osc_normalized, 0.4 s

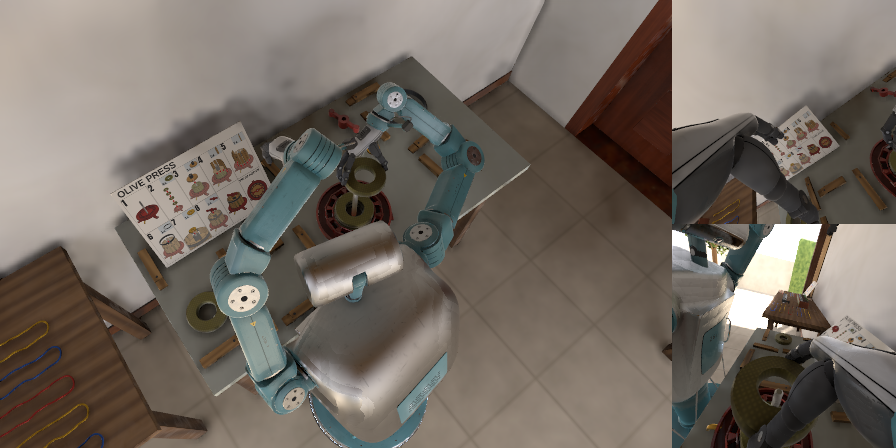R 385 -295 1017, -42 23 -88, 38 92 6, 96, tips 16 -17 120, 22 110 122, 4 110 123. L 405 -63 1262, 0 0 -100, -100 0 0, 96, tips 15 12 123, 21 -106 124, 4 -106 125. Base. Camera -36 246 2107, 30 -31 -90, -70 -71 1

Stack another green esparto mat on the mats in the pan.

[0.050, 0.078, -0.463, 0.000, 0.000, 0.000, -1.00, 0.000, 0.000, 0.000, 0.000, -0.007, 0.003, 0.000, 0.000, 0.000, 0.000, 0.000, 0.000, 0.000, 0.000, 0.000, -1.00, 0.000, 0.000, 0.000, 0.000, 0.000, 0.000, 0.000, 0.000, 0.000, 0.000, 0.000, 0.000]
